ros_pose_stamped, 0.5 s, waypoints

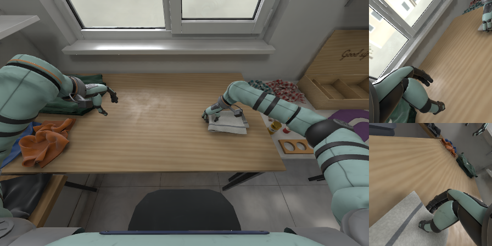R 499 -137 869, -1 -12 -99, 7 99 -12, 27, tips 12 17 105, 18 56 106, 4 58 105. L 429 270 1052, 0 0 -100, -98 20 0, 50, tips 13 -8 104, 18 -71 105, 4 -71 106. Base. Head 0 49. Camera 123 1 1381, 58 0 -82, 0 -100 0
right_pose: {position: {x: 0.4994, y: -0.1366, z: 0.8693}, orientation: {x: -0.035, y: -0.997, z: 0.062, w: 0.003}}
right_gripper: {position: 0.0265}
right_thumb: {thumb_x: 0.0120, thumb_y: 0.0174, thumb_z: 0.1048}
right_index: {index_x: 0.0176, index_y: 0.0555, index_z: 0.1057}
right_middle: {middle_x: 0.0038, middle_y: 0.0575, middle_z: 0.1049}
left_pose: {position: {x: 0.4286, y: 0.2700, z: 1.0520}, orientation: {x: -0.631, y: 0.776, z: 0.000, w: 0.000}}
left_gripper: {position: 0.0502}
left_thumb: {thumb_x: 0.0127, thumb_y: -0.0079, thumb_z: 0.1043}
left_index: {index_x: 0.0176, index_y: -0.0706, index_z: 0.1052}
left_middle: {middle_x: 0.0036, middle_y: -0.0707, middle_z: 0.1056}
base: {forward: 0.0000, left: 0.0000, turn_left: 0.000}
head: {pan: -0.001, tilt: 0.851}

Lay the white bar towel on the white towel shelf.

right_pose: {position: {x: 0.4996, y: -0.1409, z: 0.8674}, orientation: {x: -0.035, y: -0.998, z: 0.058, w: 0.003}}
right_gripper: {position: 0.0146}
right_thumb: {thumb_x: 0.0126, thumb_y: 0.0202, thumb_z: 0.1046}
right_index: {index_x: 0.0178, index_y: 0.0472, index_z: 0.1055}
right_middle: {middle_x: 0.0038, middle_y: 0.0484, middle_z: 0.1049}
left_pose: {position: {x: 0.4290, y: 0.2692, z: 1.0520}, orientation: {x: -0.627, y: 0.779, z: 0.001, w: 0.001}}
left_gripper: {position: 0.0499}
left_thumb: {thumb_x: 0.0127, thumb_y: -0.0081, thumb_z: 0.1042}
left_index: {index_x: 0.0176, index_y: -0.0705, index_z: 0.1050}
left_middle: {middle_x: 0.0037, middle_y: -0.0707, middle_z: 0.1056}
base: {forward: 0.0002, left: 0.0003, turn_left: 0.000}
head: {pan: -0.003, tilt: 0.851}
